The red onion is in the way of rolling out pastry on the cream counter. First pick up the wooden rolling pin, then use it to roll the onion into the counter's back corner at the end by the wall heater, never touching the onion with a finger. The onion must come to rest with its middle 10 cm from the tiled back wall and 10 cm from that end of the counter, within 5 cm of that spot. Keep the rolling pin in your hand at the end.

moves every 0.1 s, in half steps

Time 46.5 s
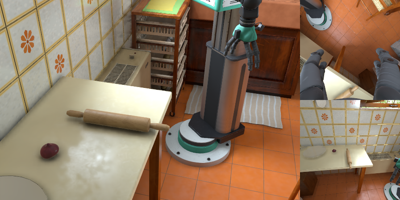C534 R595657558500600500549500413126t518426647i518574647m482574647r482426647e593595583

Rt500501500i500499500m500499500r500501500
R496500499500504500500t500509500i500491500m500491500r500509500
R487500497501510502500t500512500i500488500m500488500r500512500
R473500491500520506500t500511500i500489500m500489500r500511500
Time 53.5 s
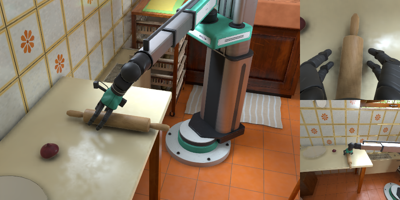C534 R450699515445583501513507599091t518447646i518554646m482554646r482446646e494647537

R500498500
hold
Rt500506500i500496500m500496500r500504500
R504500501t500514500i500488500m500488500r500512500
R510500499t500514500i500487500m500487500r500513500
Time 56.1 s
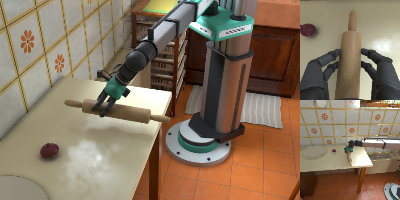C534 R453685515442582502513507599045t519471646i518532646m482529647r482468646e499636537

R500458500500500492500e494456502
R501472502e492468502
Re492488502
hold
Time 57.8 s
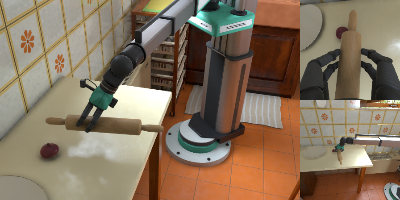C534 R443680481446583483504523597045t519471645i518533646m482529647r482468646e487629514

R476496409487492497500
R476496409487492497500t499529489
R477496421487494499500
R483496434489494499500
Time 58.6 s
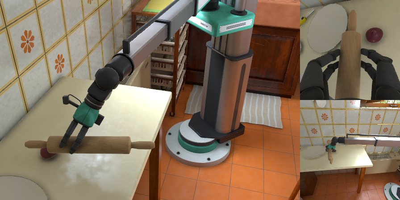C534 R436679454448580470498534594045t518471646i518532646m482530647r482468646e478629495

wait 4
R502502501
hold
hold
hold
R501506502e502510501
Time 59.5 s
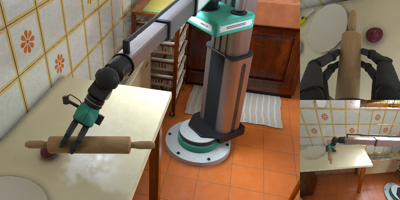C534 R436679454448580469498534594045t518471646i518532646m482530647r482468646e478629495

R501518502e502522501
R501534502e498532501
R501548502e495540497
R501554502e495544497
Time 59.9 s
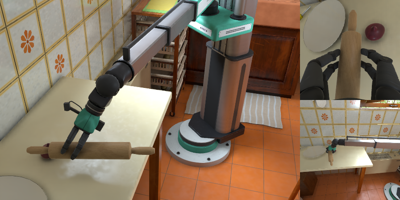C534 R436686454449580470498534594045t518471646i518532646m482530647r482468646e478636495

R502552499e495544497
R502550499e498544499
R501542502e502544501
R501526502e503534503
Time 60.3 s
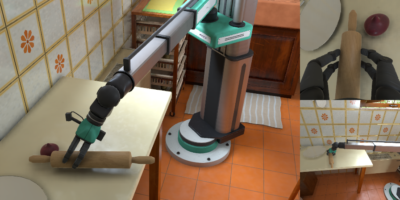C534 R436696454448580470498534594045t518471646i518532646m482530647r482468646e478646495

Re501514502
hold
hold
hold
R500502508
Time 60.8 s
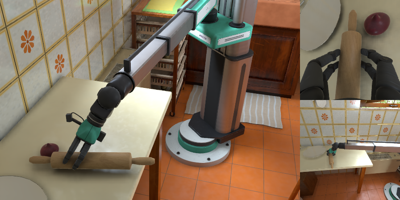C534 R436696454448580469498535594045t518471646i518532646m482530647r482468646e478647495

R500502516
R500500525
R501500529
R500500531
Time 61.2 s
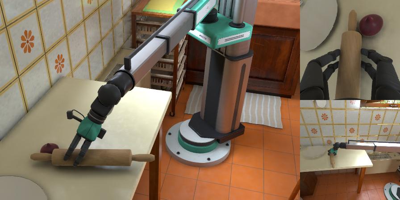C534 R436696458448580469498535594045t518471646i518532646m482530647r482468646e479647500

R500500533
R501500535
R502502539
R500502546
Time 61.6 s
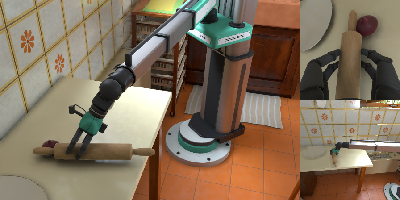C534 R436696466448580469498535594045t518471646i518532646m482530647r482468646e479647507

R499500552501502498500
R499502558
R500502564499504498500
R499502568
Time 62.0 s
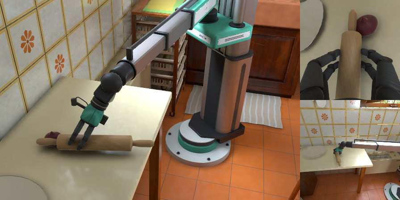C534 R436696478447580470499534594045t518471646i518532646m482530647r482468646e480647519

R497502569499504496500
R495502567501504496500t500529489m500453475
R497502567501504498500
R499500566499504498500
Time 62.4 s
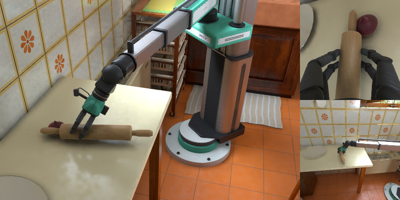C534 R435696493447580472502534594045t518471646i518532646m482530647r482468646e480647532

R497502567499504498500
R497502567499504498500
R497502567
R499502568
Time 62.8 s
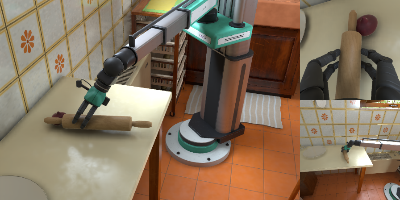C534 R434696508446580473504534594045t518471646i518532646m482530647r482468646e480647546

R499502568
R497502569
R497502567
R499502566
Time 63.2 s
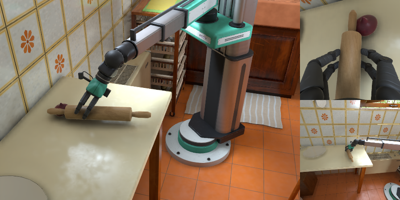C534 R434696522447580473504535594045t518471646i518532646m482530647r482468646e480647560

R499502568
R497502569
R499502566
R499502566
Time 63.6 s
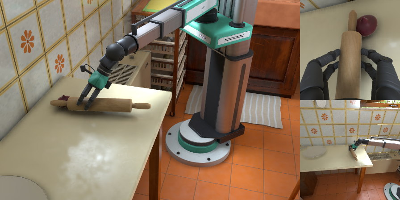C534 R434696537447580473504535594045t518471646i518532646m482530647r482468646e481647575

R499502566
R499502566
R499502568
R497502569
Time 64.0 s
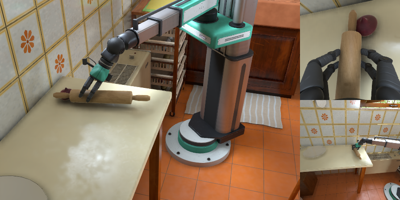C534 R433696552446580473504535594045t518471646i518532646m482530647r482468646e482647589

R501502566
R499502558
R500502548
R500504533
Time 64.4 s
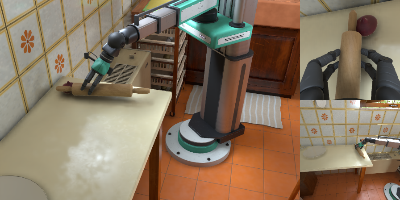C534 R433696565447580473504535594045t518471646i518532646m482530647r482468646e482647601

R499502521
R501502510
Rm500453474
hold
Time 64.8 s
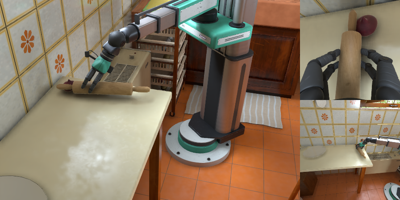C534 R433696567446580473504535594045t518471646i518532646m482530647r482468646e483647603

hold
R500498500
R500486500e502488499
R502470499e502472499
R502454501e504460501
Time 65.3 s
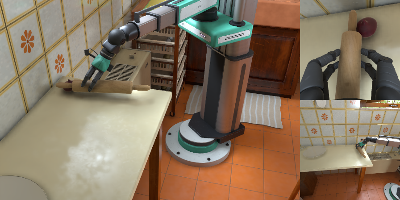C534 R433693567446580473504534594045t518471646i518533646m482530647r482468646e483643603

R501444502e505456503
R501440502e507456504
R500444500e504456501
R500446500e502456499
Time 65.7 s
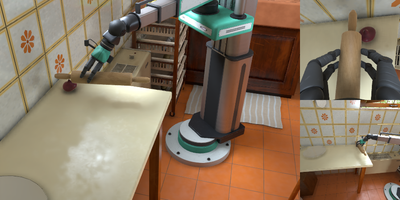C534 R433681567444578472503536593045t518471646i518532646m482530647r482468646e484633604

R501454502e498456499
R502468501e495462497
Re495482495
R500498500
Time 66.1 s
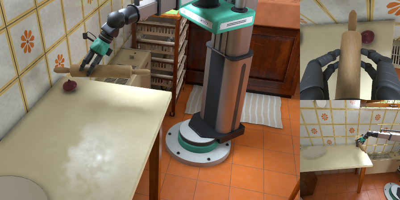C534 R433674567446580473504534594045t518471646i518532646m482530647r482468646e483625603

hold
hold
hold
hold
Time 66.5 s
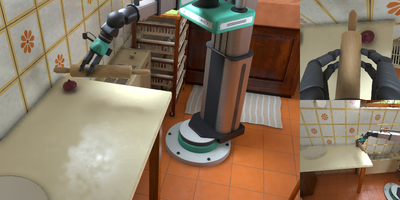C534 R433675567446580473504534594045t518471646i518533646m482530647r482468646e482625603

hold
Rt500528490
hold
hold
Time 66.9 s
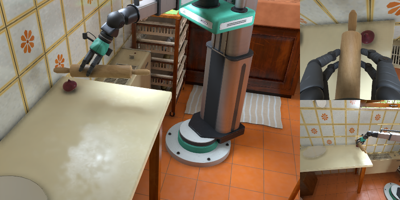C534 R433675567446580473504534594045t519471646i518532646m482529647r482468646e482625603

hold
Rm500452473
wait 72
Rt500527491m500452472r500545478
hold
hold
hold
hold
hold
hold
hold
hold
hold
hold
hold
hold
hold
hold
hold
hold
hold
hold
hold
hold
hold
hold
hold
hold
hold
hold
hold
hold
hold
hold
hold
hold
hold
hold
hold
hold
hold
hold
hold
hold
hold
hold
hold
hold
hold
hold
hold
hold
hold
hold
hold
hold
hold
hold
hold
hold
hold
hold
hold
hold
Ri501454479m501453472r501546478
Ri501454479m501453472r501546478
Ri501454479m501453472r501546478
Ri501454479m501453472r501546478
Ri501454479m501453472r501546478
Ri501454479m501453472r501546478
Ri501454479m501453472r501546478
Ri501454479m501453472r501546478
Ri501454479m501453472r501546478
done
